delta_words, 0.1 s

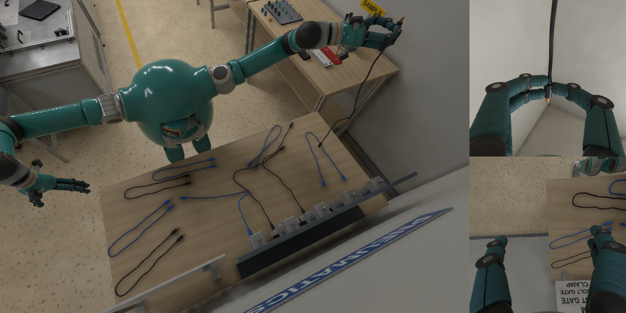R -579 719 222, 0 100 0, 92 0 40, 126, tips 0 -75 146, 12 74 147, -12 74 147. L 449 340 577, 99 -14 -7, 7 -2 100, 5, tips 0 13 130, 12 -7 131, -12 -11 131. Base. Camera 974, 2 88 47, 100 -2 0

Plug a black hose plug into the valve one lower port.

L right 0 close 5t500489493i500510494m500510494 B500500500
